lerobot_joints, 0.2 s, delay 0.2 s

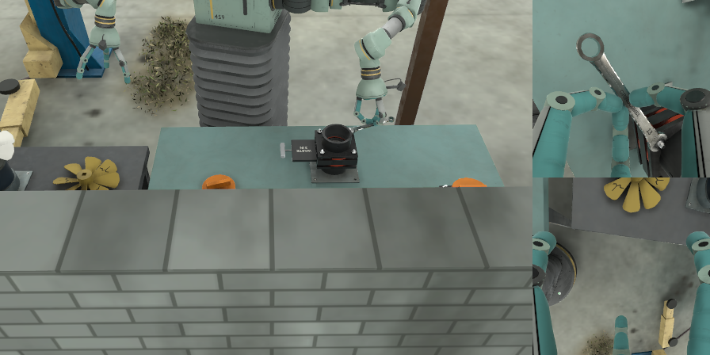R joints 85 65 -66 131 -145 128 -69, 431 -322 1073, 32 -9 -94, -9 -99 7, 142, tips 0 -82 147, 71 41 147, -71 41 147. L joints 85 105 -96 131 -142 82 47, 321 536 960, 35 22 -91, 71 56 42, 6, tips 0 18 134, 6 -4 132, -6 -4 132. Torso joints 395. Base. Camera 1559 534 1979, -66 -19 -73, -27 96 -1
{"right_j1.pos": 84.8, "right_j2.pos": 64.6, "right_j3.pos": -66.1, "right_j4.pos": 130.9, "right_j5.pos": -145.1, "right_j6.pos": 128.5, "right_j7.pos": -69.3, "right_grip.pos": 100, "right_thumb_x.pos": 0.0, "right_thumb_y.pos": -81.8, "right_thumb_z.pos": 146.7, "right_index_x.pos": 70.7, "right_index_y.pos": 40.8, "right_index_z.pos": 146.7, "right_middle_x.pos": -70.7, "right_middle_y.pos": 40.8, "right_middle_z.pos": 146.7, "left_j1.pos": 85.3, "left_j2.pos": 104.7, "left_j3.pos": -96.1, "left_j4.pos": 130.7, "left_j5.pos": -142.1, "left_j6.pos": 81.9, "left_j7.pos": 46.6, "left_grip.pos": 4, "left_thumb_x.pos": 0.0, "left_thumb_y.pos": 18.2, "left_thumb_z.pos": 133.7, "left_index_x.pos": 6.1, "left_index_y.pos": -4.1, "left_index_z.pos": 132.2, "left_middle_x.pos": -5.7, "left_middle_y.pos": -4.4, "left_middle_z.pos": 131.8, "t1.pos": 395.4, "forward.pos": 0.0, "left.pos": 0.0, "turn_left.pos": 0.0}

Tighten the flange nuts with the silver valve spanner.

{"right_j1.pos": 84.8, "right_j2.pos": 64.5, "right_j3.pos": -66.2, "right_j4.pos": 130.8, "right_j5.pos": -145.1, "right_j6.pos": 128.5, "right_j7.pos": -69.4, "right_grip.pos": 100, "right_thumb_x.pos": 0.0, "right_thumb_y.pos": -81.8, "right_thumb_z.pos": 146.7, "right_index_x.pos": 70.7, "right_index_y.pos": 40.8, "right_index_z.pos": 146.8, "right_middle_x.pos": -70.7, "right_middle_y.pos": 40.8, "right_middle_z.pos": 146.8, "left_j1.pos": 84.2, "left_j2.pos": 99.4, "left_j3.pos": -90.1, "left_j4.pos": 119.0, "left_j5.pos": -127.9, "left_j6.pos": 91.7, "left_j7.pos": 30.0, "left_grip.pos": 0, "left_thumb_x.pos": 0.0, "left_thumb_y.pos": 12.0, "left_thumb_z.pos": 129.5, "left_index_x.pos": 0.0, "left_index_y.pos": 0.0, "left_index_z.pos": 127.3, "left_middle_x.pos": 0.3, "left_middle_y.pos": 0.5, "left_middle_z.pos": 127.0, "t1.pos": 395.4, "forward.pos": 0.0, "left.pos": -0.1, "turn_left.pos": 0.0}
